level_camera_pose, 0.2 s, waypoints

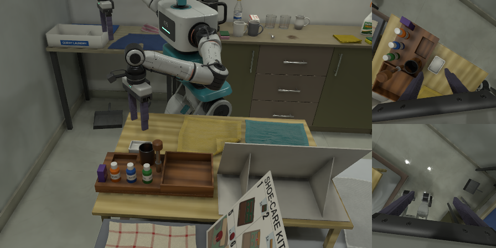R -393 551 1625, 0 100 0, -42 0 91, 128. L -160 657 976, 0 100 0, -59 0 81, 70. Base. Camera 809, 1 56 83, 100 -2 0
R402638656500600500458500591128 L460664494500600500441500581070 B500500500

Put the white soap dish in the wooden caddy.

L459667497500600501454499589070
